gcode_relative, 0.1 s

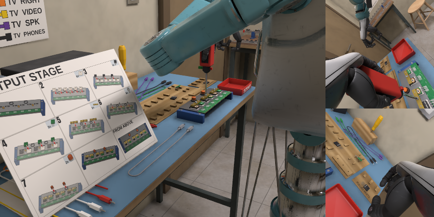R 477 -333 157, 0 0 -100, 94 35 0, 14, tips 17 26 107, 18 68 107, 6 44 74. L 408 -72 200, 18 -1 -98, -40 91 -8, 35, tips 9 -16 123, 26 -64 125, 6 -68 126. Base. Camera -214 893 453, 61 -70 -37, -76 -65 -1

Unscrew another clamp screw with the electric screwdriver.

T1 G91 G1 X0.0 Y0.0 Z0.0 A0.0 B0.0 C0.0 S14.5
T2 G91 G1 X-0.6 Y-0.4 Z0.1 A0.0 B0.0 C0.0 S20.2
